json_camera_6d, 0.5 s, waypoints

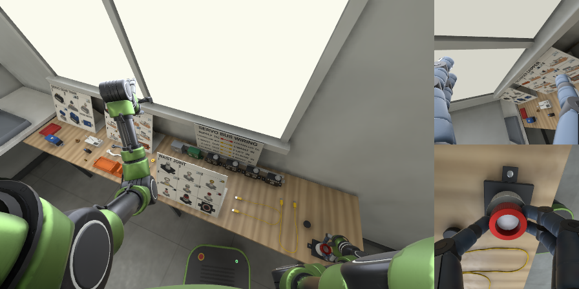R 545 522 837, -2 59 80, -19 79 -59, 37, tips 0 -27 145, 12 27 146, -12 27 146. L -372 -218 773, -22 -48 85, 10 86 51, 126, tips 0 75 145, 12 -74 147, -12 -74 147. Base. Camera 1781, 0 -59 -81
{"right": {"position": [0.545, 0.522, 0.837], "rotation": [0.981, 0.165, -0.103, -0.194, 0.787, -0.586], "gripper": 0.037, "thumb": [0.000, -0.027, 0.145], "index": [0.012, 0.027, 0.146], "middle": [-0.012, 0.027, 0.146]}, "left": {"position": [-0.372, -0.218, 0.773], "rotation": [0.970, -0.197, 0.143, 0.099, 0.856, 0.507], "gripper": 0.126, "thumb": [0.000, 0.075, 0.145], "index": [0.012, -0.074, 0.147], "middle": [-0.012, -0.074, 0.147]}, "base": [0.000, 0.000, 0.000]}

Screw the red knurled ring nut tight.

{"right": {"position": [0.544, 0.523, 0.836], "rotation": [0.467, 0.713, -0.524, -0.884, 0.375, -0.278], "gripper": 0.023, "thumb": [0.000, -0.012, 0.141], "index": [0.012, 0.017, 0.144], "middle": [-0.012, 0.015, 0.143]}, "left": {"position": [-0.372, -0.218, 0.773], "rotation": [0.970, -0.197, 0.142, 0.100, 0.856, 0.507], "gripper": 0.126, "thumb": [0.000, 0.075, 0.145], "index": [0.012, -0.074, 0.147], "middle": [-0.012, -0.074, 0.147]}, "base": [0.000, 0.000, 0.000]}
